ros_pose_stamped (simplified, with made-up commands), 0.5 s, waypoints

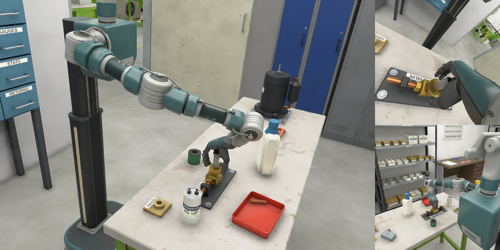R 592 -117 921, -1 -1 -100, -95 30 0, 53, tips 15 13 124, 23 81 125, 6 81 126, -10 40 66, -21 39 60. Base. Camera 854 -996 1525, -36 82 -44, 90 43 7
pose: {position: {x: 0.5921, y: -0.1173, z: 0.9209}, orientation: {x: 0.592, y: -0.806, z: 0.001, w: 0.006}}
gripper: {position: 0.0530}
thumb: {thumb_x: 0.0152, thumb_y: 0.0128, thumb_z: 0.1243}
index: {index_x: 0.0234, index_y: 0.0806, index_z: 0.1254}
middle: {middle_x: 0.0057, middle_y: 0.0811, middle_z: 0.1258}
ring: {ring_x: -0.0099, ring_y: 0.0400, ring_z: 0.0657}
little: {little_x: -0.0211, little_y: 0.0394, little_z: 0.0596}
base: {forward: 0.0000, left: 0.0000, turn_left: 0.000}

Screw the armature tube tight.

pose: {position: {x: 0.5920, y: -0.1179, z: 0.9197}, orientation: {x: 0.492, y: -0.871, z: 0.001, w: 0.005}}
gripper: {position: 0.0250}
thumb: {thumb_x: 0.0157, thumb_y: 0.0233, thumb_z: 0.1235}
index: {index_x: 0.0234, index_y: 0.0741, index_z: 0.1250}
middle: {middle_x: 0.0065, middle_y: 0.0735, middle_z: 0.1247}
ring: {ring_x: -0.0100, ring_y: 0.0405, ring_z: 0.0652}
little: {little_x: -0.0214, little_y: 0.0395, little_z: 0.0589}
base: {forward: 0.0001, left: 0.0000, turn_left: 0.000}
